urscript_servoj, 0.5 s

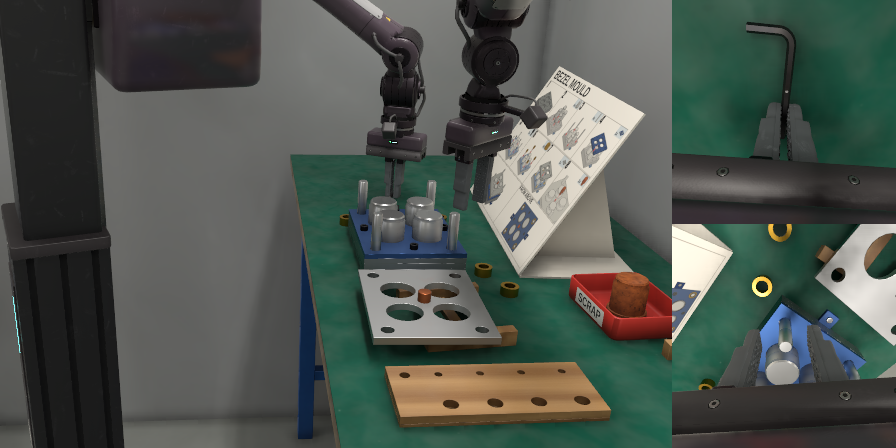R joints 95 26 -111 96 -68 3 49, 470 -85 129, -1 3 -100, -93 -36 0, 41. L joints 85 31 -126 64 -53 12 -9, 558 284 12, -1 0 -100, -69 73 1, 6. Torso joints 775. Base. Camera -188 -948 488, 42 83 -36, 90 -44 4
servoj([1.6503, 0.4475, -1.9449, 1.6702, -1.1955, 0.0563, 0.8491]) # right
rq_move(161) # right
servoj([1.4847, 0.5492, -2.1927, 1.1196, -0.9313, 0.2061, -0.1527]) # left
rq_move(242) # left
set_torso([0.775])
set_base([0.000, 0.000, 0.0000])

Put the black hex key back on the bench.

servoj([1.6324, 0.6897, -1.9258, 1.6539, -1.1254, 0.1291, 0.8580]) # right
servoj([1.5351, 0.5771, -2.1815, 1.1723, -0.9706, 0.2040, -0.1463]) # left
rq_move(198) # left
set_torso([0.774])
set_base([0.000, 0.000, 0.0003])
